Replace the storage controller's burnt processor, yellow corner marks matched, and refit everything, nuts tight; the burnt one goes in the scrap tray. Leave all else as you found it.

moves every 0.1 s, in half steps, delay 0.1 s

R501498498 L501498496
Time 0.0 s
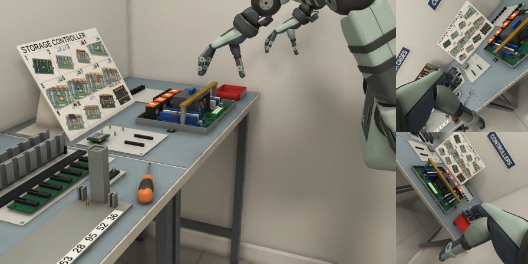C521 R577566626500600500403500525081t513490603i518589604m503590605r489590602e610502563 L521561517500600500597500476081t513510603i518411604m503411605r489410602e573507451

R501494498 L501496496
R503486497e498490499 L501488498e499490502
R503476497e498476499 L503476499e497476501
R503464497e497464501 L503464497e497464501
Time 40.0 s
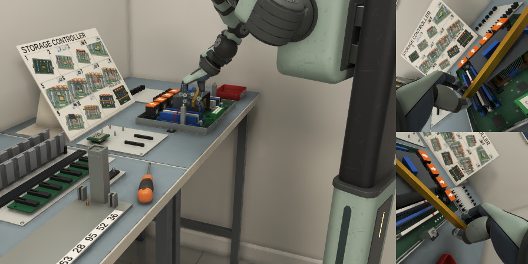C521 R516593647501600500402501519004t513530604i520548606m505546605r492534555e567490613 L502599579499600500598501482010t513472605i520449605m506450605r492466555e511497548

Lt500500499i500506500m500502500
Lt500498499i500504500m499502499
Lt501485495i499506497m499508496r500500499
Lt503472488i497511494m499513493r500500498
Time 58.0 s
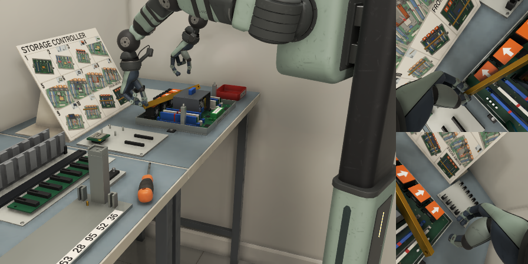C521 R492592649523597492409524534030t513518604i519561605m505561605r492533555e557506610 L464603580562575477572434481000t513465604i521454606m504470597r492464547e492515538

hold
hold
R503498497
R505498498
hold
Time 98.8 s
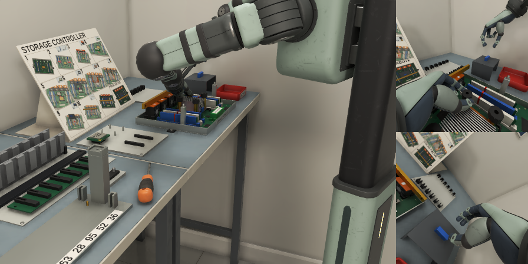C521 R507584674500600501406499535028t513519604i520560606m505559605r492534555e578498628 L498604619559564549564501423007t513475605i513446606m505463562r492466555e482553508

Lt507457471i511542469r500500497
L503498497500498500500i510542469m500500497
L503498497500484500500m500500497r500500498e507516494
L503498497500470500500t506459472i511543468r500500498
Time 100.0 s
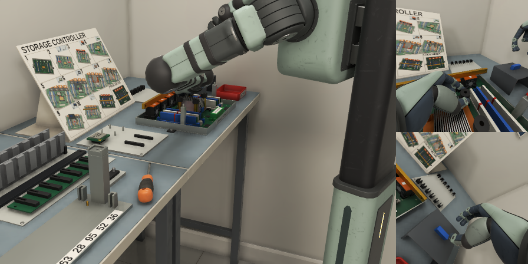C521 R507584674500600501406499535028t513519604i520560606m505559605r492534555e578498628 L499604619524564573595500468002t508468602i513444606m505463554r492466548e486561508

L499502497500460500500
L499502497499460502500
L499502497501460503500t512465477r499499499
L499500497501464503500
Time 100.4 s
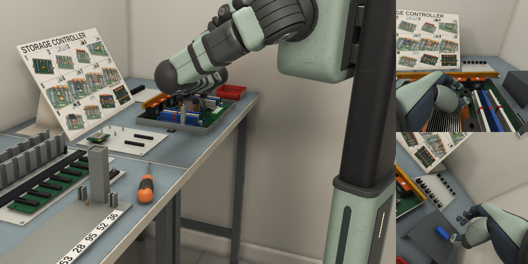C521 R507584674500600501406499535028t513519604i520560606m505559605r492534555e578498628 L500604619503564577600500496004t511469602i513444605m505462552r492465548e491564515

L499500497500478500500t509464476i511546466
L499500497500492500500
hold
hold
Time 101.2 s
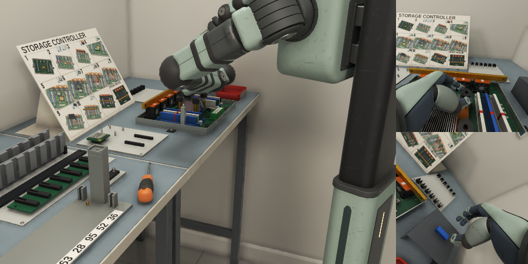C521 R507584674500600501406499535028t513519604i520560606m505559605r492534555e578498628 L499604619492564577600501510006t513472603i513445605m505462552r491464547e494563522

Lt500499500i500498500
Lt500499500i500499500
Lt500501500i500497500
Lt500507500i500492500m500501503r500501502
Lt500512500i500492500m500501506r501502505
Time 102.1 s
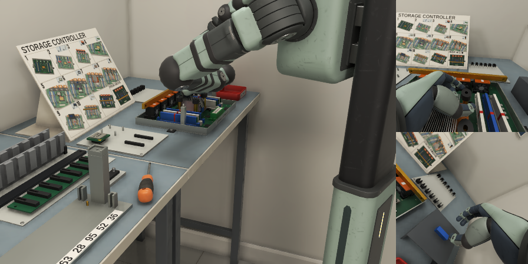C521 R507584674500600501406499535028t513519604i520560606m505559605r492534555e578498628 L499604619492564577600501509023t512485604i513435605m505464560r492466553e494563522

L507466494500518500500m500499502
L514466490500536500500i500501500
L518476487500548500500
L519486488502556501500
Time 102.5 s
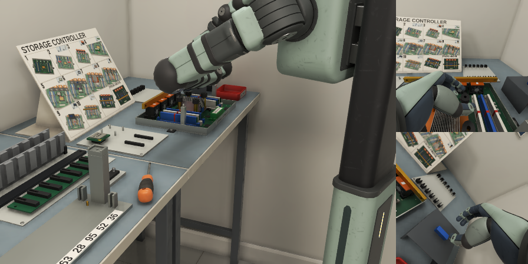C521 R507584674500600501406499535028t513519604i520560606m505559605r492534555e578498628 L501597618506564576600501491021t512484605i513437605m505463562r492466555e491563516

L521494489502560501500e486510439
L521498489500560500500e485496456
L523500489500560500500e481480471
L522502491500558500500e480474486
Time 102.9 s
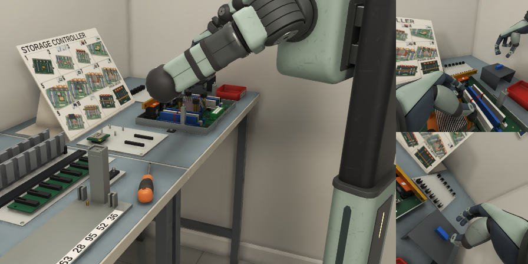C521 R507584674500600501406499535028t513519604i520560606m505559605r492534555e578498628 L507597615539564566586501449021t512484605i513437605m505463562r492466555e488565503

L520516492500550500500e488482498
L517530494500540500500e496492505
L510532495502524501500e502502507
L505528498e507510505
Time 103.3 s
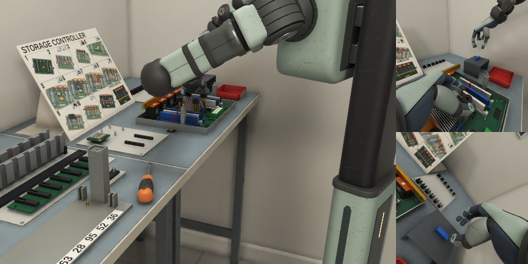C521 R507584674500600501406499535028t513519604i520560606m505559605r492534555e578498628 L511601614558564549564501423021t512484605i513437605m505463562r492466555e485561501

L503516499
hold
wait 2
L501496498t500496500i500503500
L503496497497498501500t500495500i500504500
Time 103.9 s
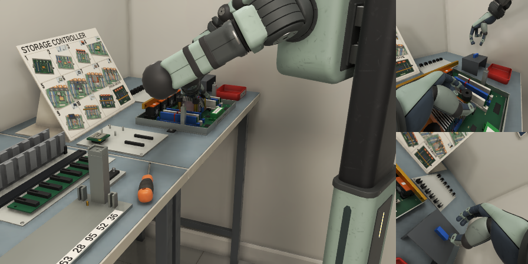C521 R507584674500600501406499535028t513519604i520560606m505559605r492534555e578498628 L511604614559564549563501422021t512484605i513437605m505463562r492466555e486563502

L501496496t500495500i500504500
Lt500495500i500504500
L501498498t500495500i500504500
Lt500495500i500504500
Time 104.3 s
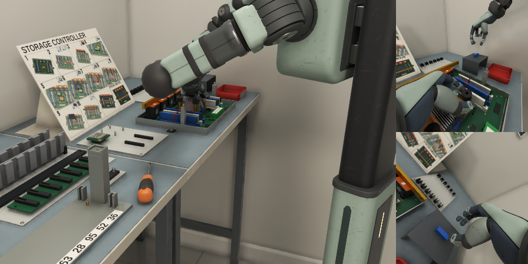C521 R507584674500600501406499535028t513519604i520560606m505559605r492534555e578498628 L512604613558565549564500423014t513479605i513441605m505463562r492466555e485562502

Lt500496500i500504500
Lt500495500i500503500
Lt501491498i501508498
Lt503473488i504526488m500500498r500499498
Lt506460475i508539475m500500497r500500497
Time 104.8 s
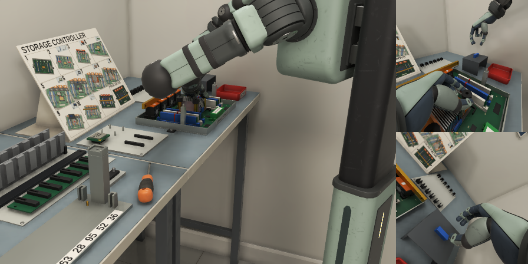C521 R507584674500600501406499535028t513519604i520560606m505559605r492534555e578498628 L512604613558565549564500423007t513474605i513445605m505463562r492466555e485562502

Lt507457470i509542470
Lm500500497r500500498
L501498498500498500500m500500497r500500498
L501498498500486500500t506459471r500500498
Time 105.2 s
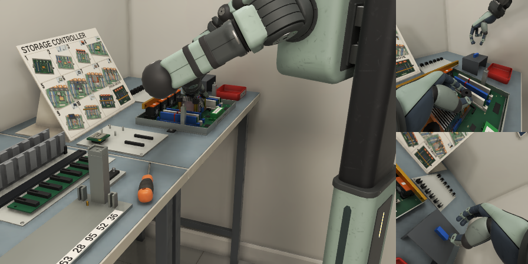C521 R507584674500600501406499535028t513519604i520560606m505559605r492534555e578498628 L512604613558565549564500423004t513471604i513445605m506463559r492466552e485562502

L501498498500472500500i510543470m500500497r500500498
L501498498501464498500
L501498498501462498500t508460472m500500498r500500498
L501500498500460500500t509461473i510544469m500500498r500500498e524530505
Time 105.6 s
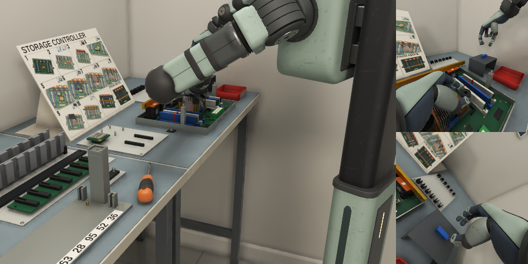C521 R507584674500600501406499535028t513519604i520560606m505559605r492534555e578498628 L513604613548565560578500437003t511469603i513444605m506463555r492466550e487565501

L499500497500460500500
L499500497500460500500
L499500497500460500500t512463475i510545468m500499499r500499499
L497502497499460502500
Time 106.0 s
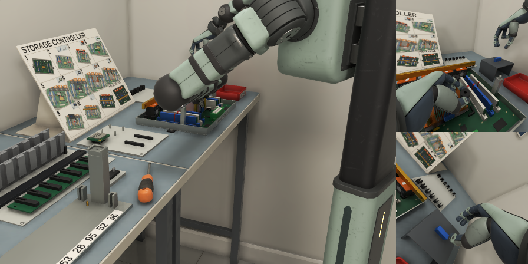C521 R507584674500600501406499535028t513519604i520560606m505559605r492534555e578498628 L513604613530564570592500461002t508467602i514443605m506463554r492466548e492571503

L497502497499460502500
L497502497500458500500
L499502497500458500500t513465476i510546467r499499499
L500502496499460502500
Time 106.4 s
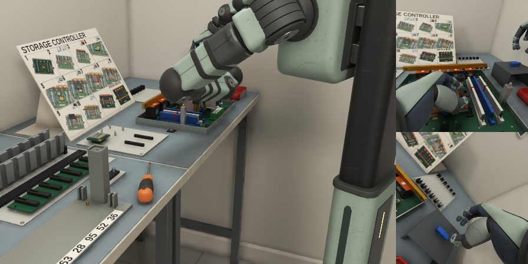C521 R507584674500600501406499535028t513519604i520560606m505559605r492534555e578498628 L513604614510565576599499488003t509467602i514442605m506462553r492465547e494569514

L500502496501464503500
L499500497502476501500t509463475i510545469r500499500
L498500495500490500500
L498500495
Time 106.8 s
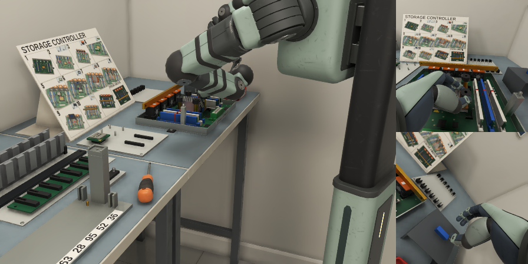C521 R507584674500600501406499535028t513519604i520560606m505559605r492534555e578498628 L513604614493564577600500509004t513469603i513444604m506462553r491464547e497561529

hold
Lt506469483i507536481
Lt502488496i502514496
Lt500500499i500499500
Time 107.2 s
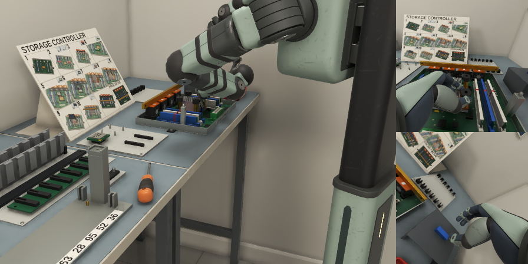C521 R507584674500600501406499535028t513519604i520560606m505559605r492534555e578498628 L513604614492564576600501509004t513470603i513444604m506462553r491463547e497561529

Lt500500499
Lt500499499i500498500
Lt500499500i500499500
Lt500501500i500497500
Lt500507500i500493500m500501503r500501502
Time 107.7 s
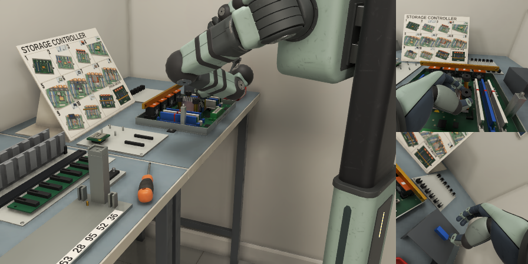C521 R507584674500600501406499535028t513519604i520560606m505559605r492534555e578498628 L513604614492564576600501509009t513473604i513442605m506462553r491463547e497561529

Lt500512500i500493500m500500505r500502505
Lt500512501i500495501m500500505r500502505
L501496496t500506501m500500505r500502506
L501482496i500501501m500501504
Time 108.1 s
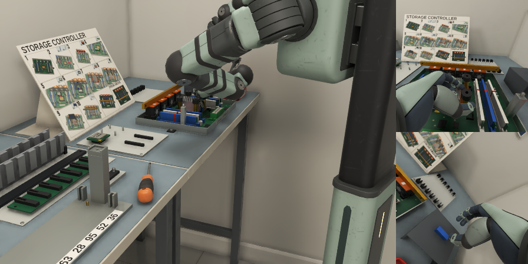C521 R507584674500600501406499535028t513519604i520560606m505559605r492534555e578498628 L513604614492564576600500510023t513484604i513434605m506462558r491466551e497561529

L498470495500504500500t500499500m500501504r500500503
L483468487500520500500i500503500
L467468479500534500500e476556393
L459476474502540501500e496582362
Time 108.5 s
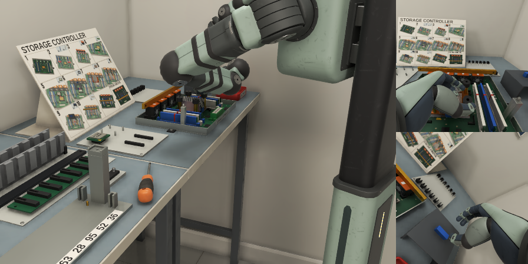C521 R507584674500600501406499535028t513519604i520560606m505559605r492534555e578498628 L511598613500565576600500500022t513484604i513436606m506464562r491466555e494561525

L457486473504540501500e513576364
L462494475502540501500e513546390
L460498475501542503500e495508417
L453500472501552503500e464462435
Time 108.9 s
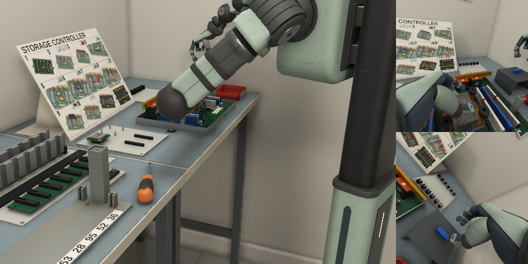C521 R507584673500600501406499535028t513519604i520560606m505559605r492534555e578498628 L503596607523564573595501469021t513484604i513437606m506463562r491466555e494575498

L447506470500560500500e452442450
L449518470498556499500e464452470
L462528475498544499500e481472489
L481532487500524500500
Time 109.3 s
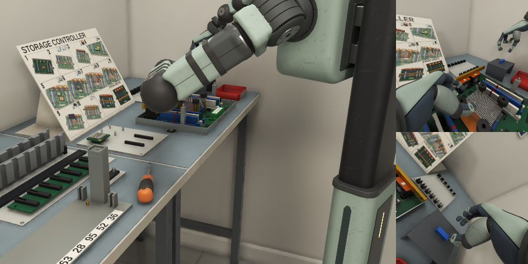C521 R507584674500600501406499535028t513519604i520560606m505559605r492534555e578498628 L492599601549565558576501435021t513484604i513437606m506463562r491466555e487566486

L497530497500508500500
hold
hold
L503498499
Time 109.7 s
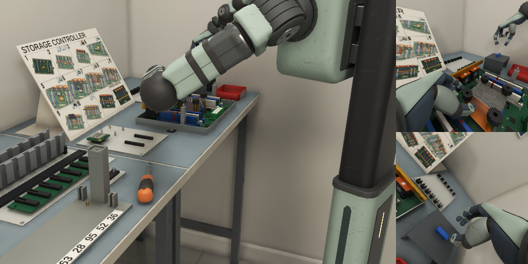C521 R507584674500600501406499535028t513519604i520560606m505559605r492534555e578498628 L491604600553565554571500429021t513484604i513437606m506463562r491466555e486565485

hold
L501500498500504500500t500498500i500503500
L500498500500516500500t500496500i500506500
L501496503499522497500t500496500
L502498501499514497500t500496500i500506500
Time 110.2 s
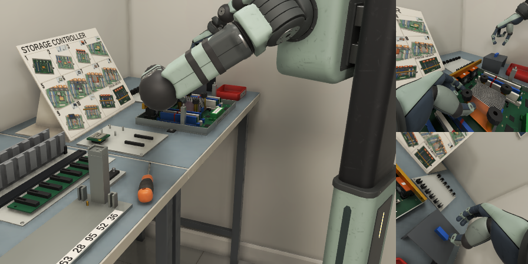C521 R507584674500600501406499535028t513519604i520560606m505559605r492534555e578498628 L491604600556565551567500426019t513483604i513440606m506463562r491466555e486564486

Lt500496500i500506500
Lt500496500i500506500
Lt500496500i500501499
Lt500496500i500500499
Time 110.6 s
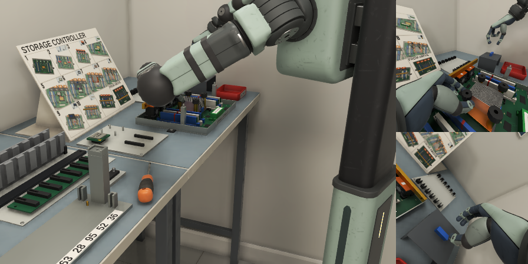C521 R507584674500600501406499535028t513519604i520560606m505559605r492534555e578498628 L491604600560564547562499422012t513478604i513445606m506463562r491466555e485563488

Lt500496500
Lt500496500
Lt500496500
Lt501488496i502514496m500500499
Lt503471486i505531486m500500497r500500498
Lt506459473i509542472
L501498498502496501500t506458471i509542470m500500497r500500498
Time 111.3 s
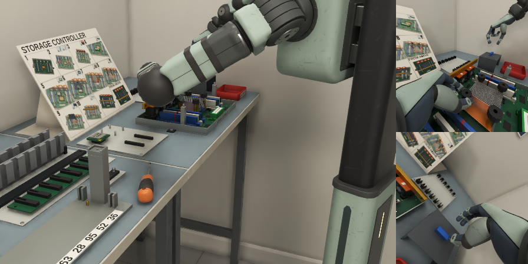C521 R507584674500600501406499535028t513519604i520560606m505559605r492534555e578498628 L491604600560564547562499422005t513472604i513445605m506463561r491466554e485563488

L503496497502482501500t506458471i509542470m500500497r500500498
L503496497500468500500r500500498
L503496497500464500500m500500497r500500498e518524487
L501498496500462500500t508460472i510544469r500500498
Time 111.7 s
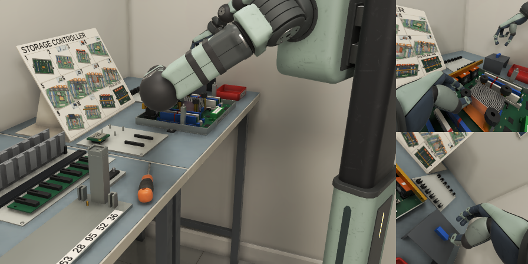C521 R507584674500600501406499535028t513519604i520560606m505559605r492534555e578498628 L492604600552564556574499433003t512470603i513444605m506463557r491466552e486565485

L499498497500462500500t509462474m500500497r500500498
L499498497499462502500
L499498497499460502500i510545468m500500498r500499498
L497498497502460501500e526532512
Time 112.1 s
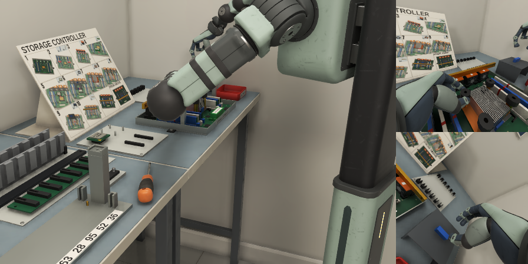C521 R507584674500600501406499535028t513519604i520560606m505559605r492534555e578498628 L493604600535565568589499455002t509468602i514443605m506463554r491466550e490570484

L497500497502460501500
L497500497499460502500m500499499r500499498
L497500497499460502500
L499500497500460500500
